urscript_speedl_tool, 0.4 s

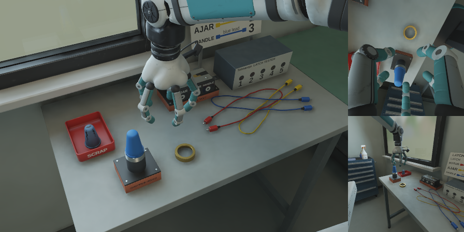R -19 500 560, -1 100 0, -17 0 -99, 80, tips 0 -49 147, 46 -15 147, 28 39 147, -28 39 147, -45 -15 147. Base. Camera 702, 0 69 73, 100 0 0

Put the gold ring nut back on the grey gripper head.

speedl(in_tool([0.092, -0.069, 0.178, 0.00, 0.00, 0.00]), a=5)
rq_move(110)
set_thumb([0.000, 0.000, 0.000])
set_index([0.000, 0.000, 0.000])
set_middle([0.000, 0.000, 0.000])
set_ring([0.000, 0.000, 0.000])
set_little([0.000, 0.000, 0.000])
set_base([0.000, 0.000, 0.000])
